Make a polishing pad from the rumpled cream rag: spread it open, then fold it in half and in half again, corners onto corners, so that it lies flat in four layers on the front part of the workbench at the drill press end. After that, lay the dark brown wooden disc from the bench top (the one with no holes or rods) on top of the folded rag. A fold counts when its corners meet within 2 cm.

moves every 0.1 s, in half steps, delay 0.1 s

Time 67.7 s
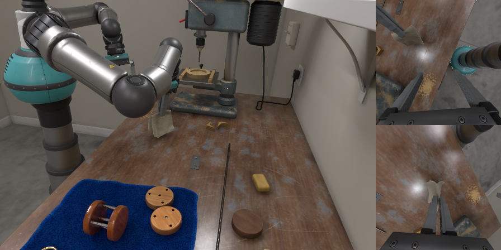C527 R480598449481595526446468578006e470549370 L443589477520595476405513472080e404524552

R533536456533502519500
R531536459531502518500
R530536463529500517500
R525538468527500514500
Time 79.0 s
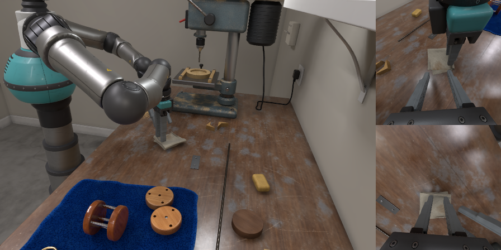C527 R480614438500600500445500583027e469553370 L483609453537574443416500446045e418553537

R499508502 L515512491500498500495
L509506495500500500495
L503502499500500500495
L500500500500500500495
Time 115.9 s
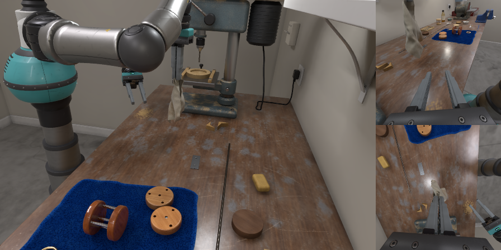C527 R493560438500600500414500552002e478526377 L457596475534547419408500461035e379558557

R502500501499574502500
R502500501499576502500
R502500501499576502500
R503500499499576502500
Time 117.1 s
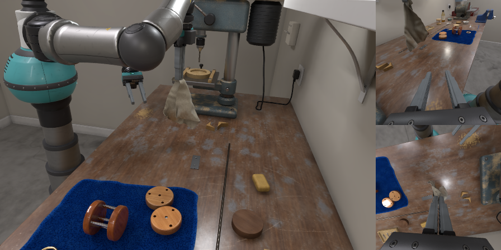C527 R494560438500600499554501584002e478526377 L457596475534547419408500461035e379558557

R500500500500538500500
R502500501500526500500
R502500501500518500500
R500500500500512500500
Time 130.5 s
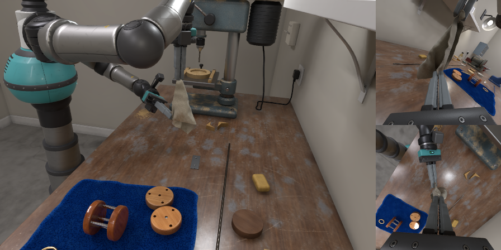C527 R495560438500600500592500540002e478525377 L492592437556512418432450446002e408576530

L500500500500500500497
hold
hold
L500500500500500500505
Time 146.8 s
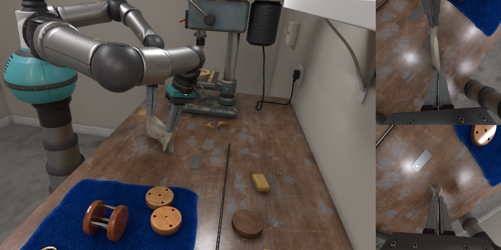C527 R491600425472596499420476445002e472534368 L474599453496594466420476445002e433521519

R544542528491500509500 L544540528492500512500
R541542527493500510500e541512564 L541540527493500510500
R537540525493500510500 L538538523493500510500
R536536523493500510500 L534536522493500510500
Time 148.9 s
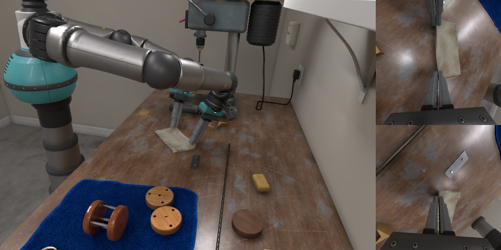C527 R507616436459591490424460448002e485542396 L491616465484589457424461449002e437545502

hold
R500500500500500500520 L500500500500500500520
R500498500
hold
hold
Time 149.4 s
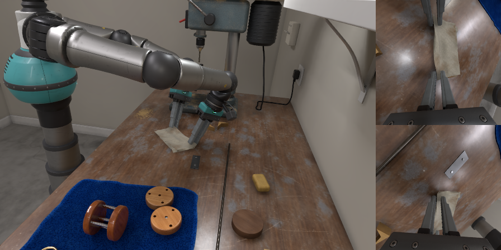C527 R507616436459591490424460448021e485542396 L490616464483588456424460449019e437545502

hold
R502500501 L508504506
R502498501 L508502506
R502494501 L506500505
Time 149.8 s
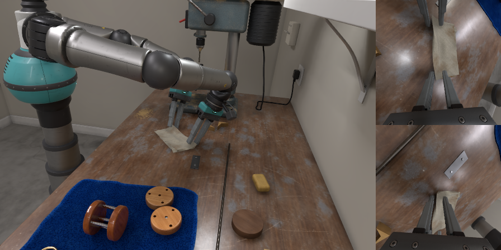C527 R507616436459591490424460448022e485542396 L491615464483588456424460449021e437545502

R500492500501500498500 L505496504502500496500
R498486499503502493500 L501486503506500492500
R498478499505504489520 L496478500508500488500
R493472501506512485500 L486470502505500483500
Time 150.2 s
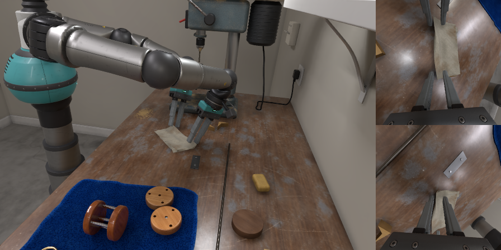C527 R507613436462592491423463448022e484540391 L491613465487590459422465448022e437541509

R489472504505524483500 L477468507501500478500
R484476506500540485500 L465468515495502478500
R480482511495552487500 L453472516487504479500
R479488513491560490500e493496482 L450474519483504479500e445472589
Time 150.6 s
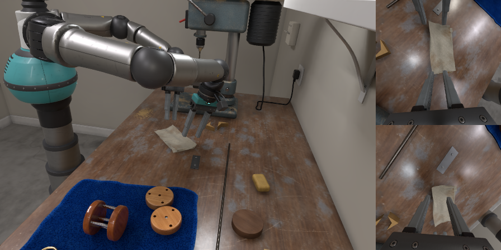C527 R505608436472596499411473462042e481538383 L487608466499591459418476448022e432533523

R477488512491564490500e487488475 L447474520481504478500
R475490511491566490500 L446474518481504478500
R475492513491566490500 L449476517481504478500
R476498515491564491500 L456482515482506481500
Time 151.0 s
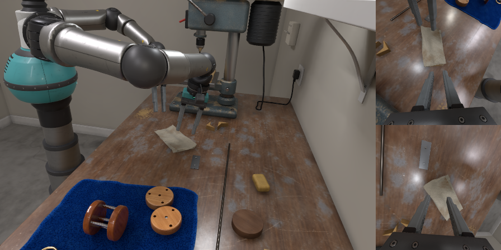C527 R499606439483598504402482513042e478535377 L475601471514583446413485453022e415529544

R474500515492564492500 L460482515482506481500
R472502514492564492500 L463482514481504478500
R472502514491564491500 L463482514481504478500
R474502515491560491500 L466486513484504482500
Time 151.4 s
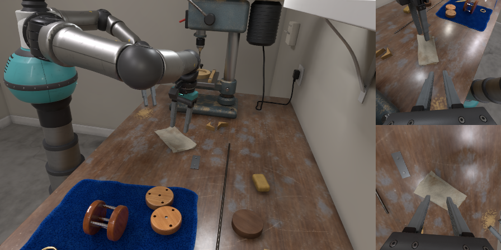C527 R494606442491600504415490552042e477535375 L467598474523574437410492457022e404532553

R479502513492554492500 L473488512486504483500
R483502508494542495500 L480490506489502486500
R489502506497528497500 L487494505492502492500
R494502504 L495496502
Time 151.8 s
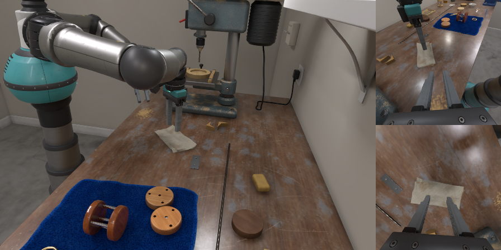C527 R490606444499600501440499580042e478536377 L461595477531563429408499460022e392538558

R498502499500504500500
hold
R500500500
R502502501500500500504
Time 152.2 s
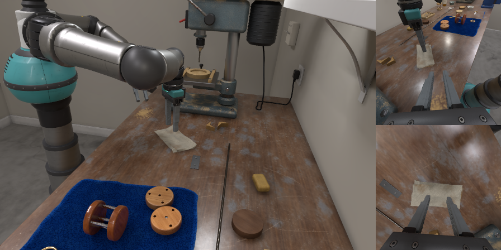C527 R489606445500600500446499584042e478536378 L460594477531562428408500460022e390538559

R504518502
R504536500498502499500
R506546501 L500500500498500499500
R506550501498502499500
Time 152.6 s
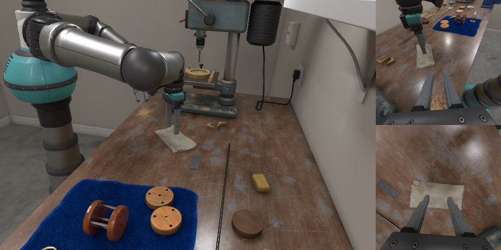C527 R489610445500600500446500584046e479538378 L460594477531562428408500460022e390538559

R504544500
R503532499
R500520500
R500518500
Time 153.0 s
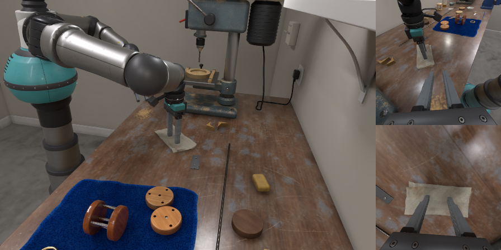C527 R490618445500600499447501585046e479541380 L460594477531561427408500460022e390539559

R500514500
R500510500
R500508500
R500508500500500500495
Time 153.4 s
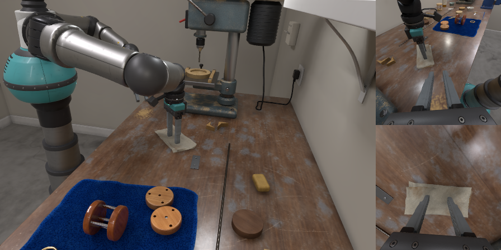C527 R490618445500600499447501585046e479541380 L460594477531561427408500460022e390539559

hold
R498506499500500500495
hold
R499508497499500502495
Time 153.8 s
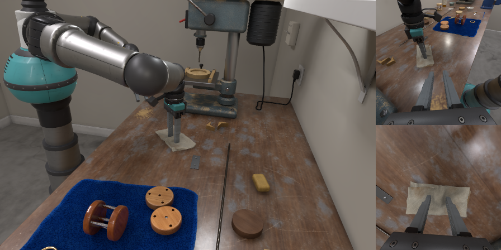C527 R490618445501600500447501585037e479541380 L460594477531561427408500460022e390539559

hold
R499508497500500500495
hold
R499508497499500502495
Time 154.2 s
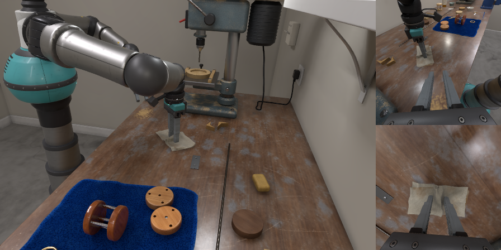C527 R490618445501600500447501585028e479541380 L460594477531561427408500460022e390539559

hold
R498508499500500500495
hold
R498508499499500502495
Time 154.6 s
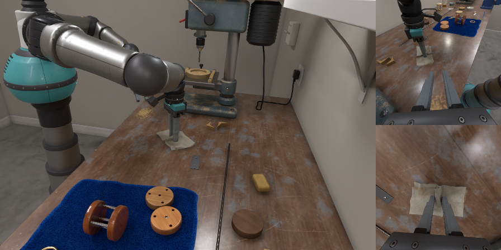C527 R490618445501600500447501585019e479541380 L460594477531561427408500460022e390539559

hold
R499508497499500502495
R499508497500500500500
R499508497500500500497
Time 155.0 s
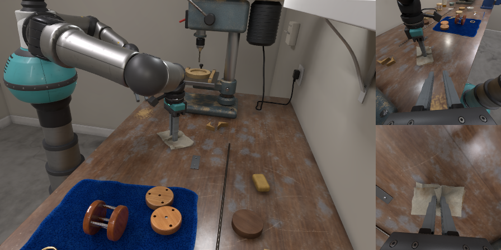C527 R490618445500600500447500585010e479541380 L460594477531561427408500460022e390539559

hold
R498510499499500502497
hold
hold
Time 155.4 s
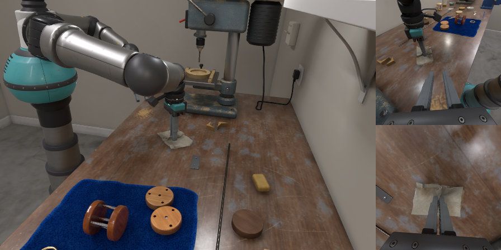C527 R490618445500600500447500585004e479541380 L460594477531561427408500460022e390539559

hold
R495500502
R490490507
R482472516
R475454526
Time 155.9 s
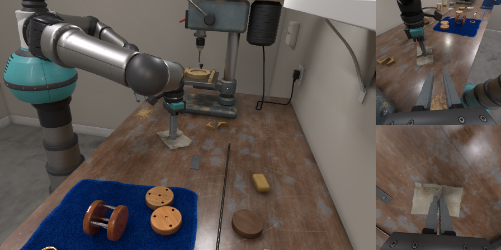C527 R488615447500600499447500585003e480540381 L460594477531561427408500460022e390539559

R469446535
R465444539502500501500
R462446542
R463448543503500503500
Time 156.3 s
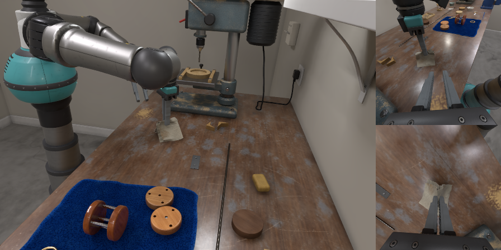C527 R481604455500600500447500585003e483538387 L460594477531561427408500460022e390539559

R470454539506500505500
R478462530508500506500
R492476514512500508500
R504492495517500510500
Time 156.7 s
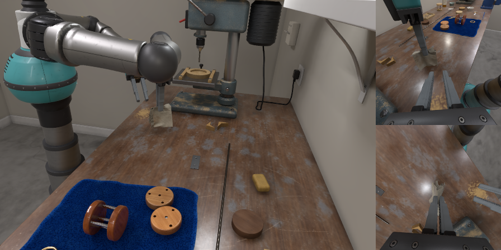C527 R476596461496600505447493584003e484536389 L460594477531561427408500460022e390539559

R517510477523500512500
R523522464526500516500
R526530457528502517500
R528532456530500516500
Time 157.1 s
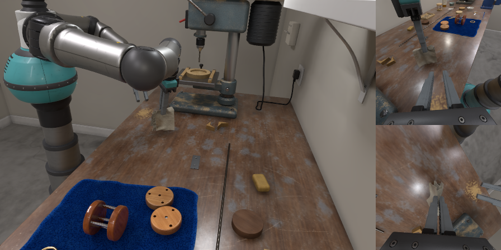C527 R480599455486597521449475582003e478537378 L460594477531561427408500460022e390539559

R528534456530500516500
R528534456529500517500
R528534458529500517500
R527534459528500515500
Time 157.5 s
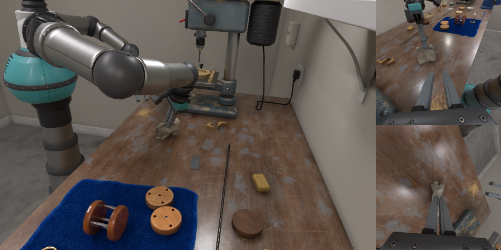C527 R486607445472585544455448573003e468537364 L460594477531561427408500460022e390539559

R524534460525500513500
R520532465521500512500
R517528471516500507500
R515522476511498505500
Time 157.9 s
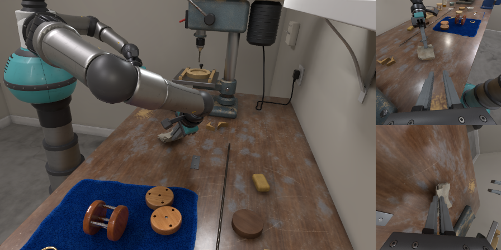C527 R491613438464574557461433563003e466539363 L460594477531561427408500460022e390539559

R510516483507498503500
R505510489
R502504495502500501500
hold
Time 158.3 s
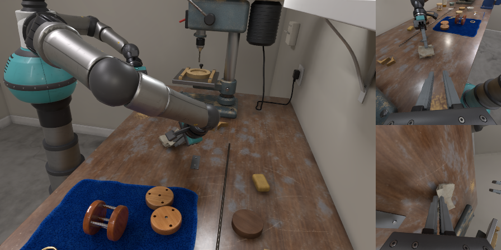C527 R492616435463571560462430560003e467540363 L460594477531561427408500460022e390539559

hold
R500500500500500500514
hold
hold
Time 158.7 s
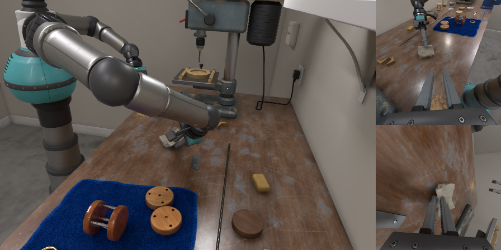C527 R492615436462570560462429560016e467540364 L460594477531561427408500460022e390539559

R502504496
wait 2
R502502496
R502498495
R503496493
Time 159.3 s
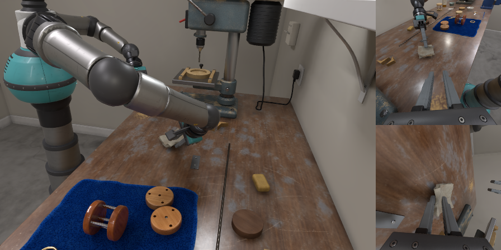C527 R492615436462570560463429560017e467540363 L460594477531561427408500460022e390539559

R506488492 L500500500
R508480488498500499526
R512472483495500498500
R511470485488500492500
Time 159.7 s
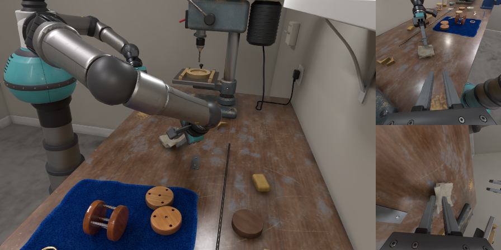C527 R493612433463572559462430561025e466538362 L460594477531561427408500460022e390539559

R503474497473500486500
R498478510461500478500
R496482520453500473500
R493486525448500470500
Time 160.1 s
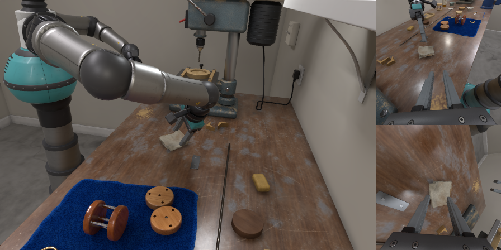C527 R494607433474587542454451574043e465535361 L460594477531561427408500460022e390539559

R493488525446500469500e544502544
R497490523451502472500e548504554
R499490517464502477500
R498496510477502488500
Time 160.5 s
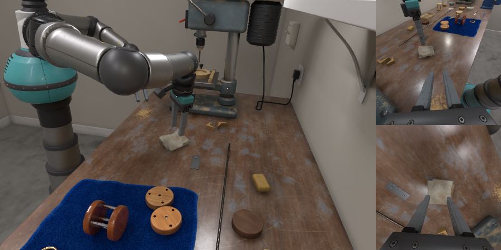C527 R493604438495600507447492585043e474536371 L460594477531561427408500460022e390539559

R498498504490500493500
R499500502496500498500
hold
hold
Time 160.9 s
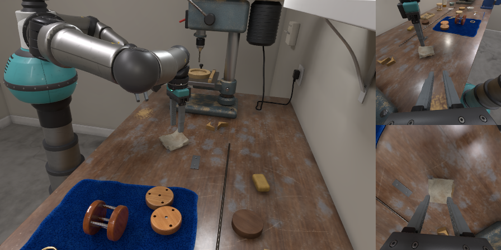C527 R493603439500600499447501585043e476537374 L460594477531561427408500460022e390539559

R509512509
R519524517502500501500
R523536521
R522542519
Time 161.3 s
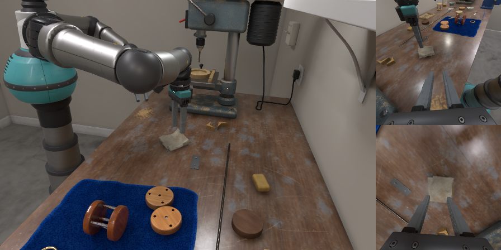C527 R496607441500600500448500585043e478538377 L460594477531561427408500460022e390539559

R517546512
R508544506
R504536502
R502526501
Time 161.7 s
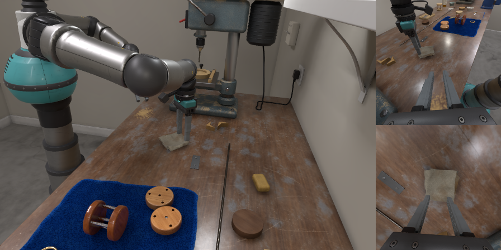C527 R499616444499600500448500585043e479542380 L460594477531561427408500460022e390539559

R500516500
R500506500
R500496500
R496480498
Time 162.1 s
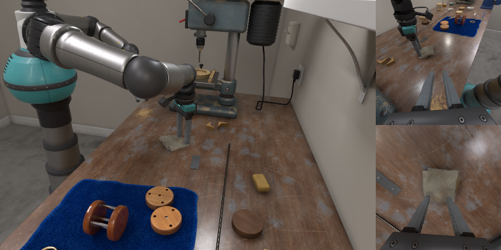C527 R499617444500600500447500585043e479542380 L460594477531561427408500460022e390539559

R488460492
R480450487
R475460482
R475478482
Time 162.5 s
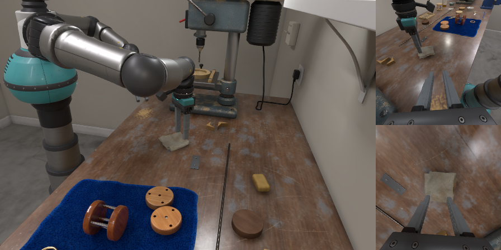C527 R496609442500600500447500585043e477539376 L460594477531561427408500460022e390539559

R484490491
R495496498
R500500500
hold
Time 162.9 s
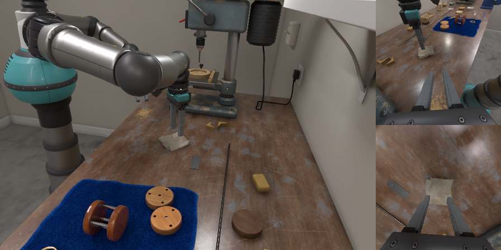C527 R493607440500600500447500585043e476538374 L460594477531561427408500460022e390539559

R498502499
R490510493
R482522487
R478532486
R480540487
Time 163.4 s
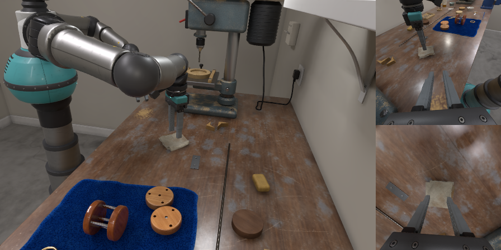C527 R491611438500600500448500585043e475539372 L460594477531561427408500460022e390539559

R486540492
R495532496
R500518500
R500508500
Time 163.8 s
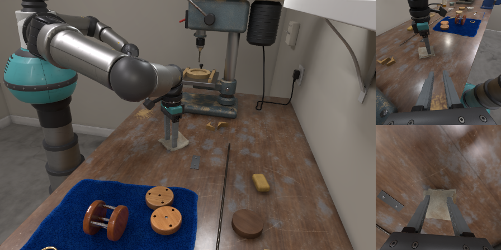C527 R488617437500600501448499585044e474541372 L460594477531561427408500460022e390539559

R500506500
R500500500499498502500
R503482499
R509460500500500500536
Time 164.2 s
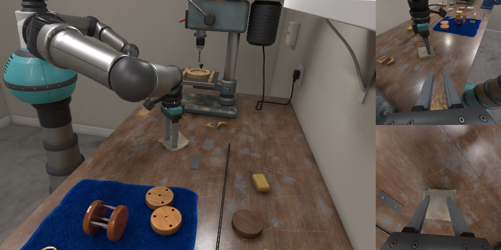C527 R488617437499600500447500585043e474540372 L460594477531561427408500460022e390539559

R523446502
R535448500
R538458499
R531472499
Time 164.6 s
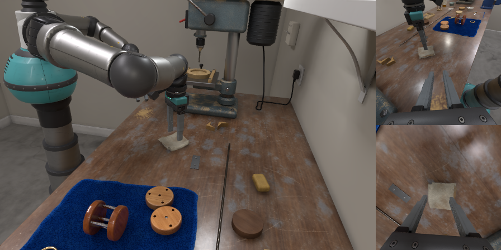C527 R494607437500600500447500585066e475538372 L460594477531561427408500460022e390539559

R518486499
hold
hold
R500500500
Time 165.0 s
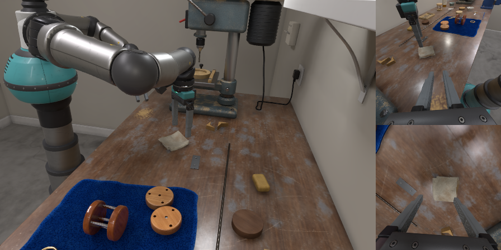C527 R497604437500600500447500585080e475537372 L460594477531561427408500460022e390539559

R501498498
R506496485500504500500
R514494469501512498500
R525490443502520496500
R532486422501528494500
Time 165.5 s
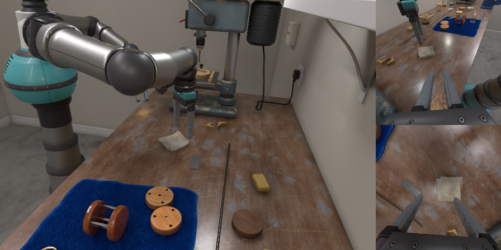C527 R500603430501600500454500589080e472536368 L460594477531561427408500460022e390539559

R540482404499534493500
R544482395499536493500
R546486391501538494500
R546490391501538494500
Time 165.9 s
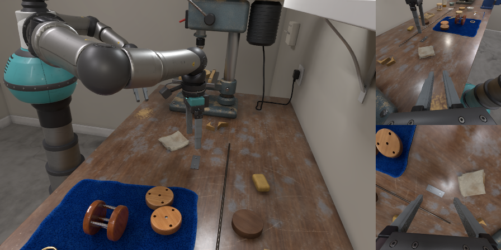C527 R509599409506600500479501598080e461532358 L460594477531561427408500460022e390539559

R546498391499538493500
R546504391499538493500
R545510389499538493500
R545512389500538491500
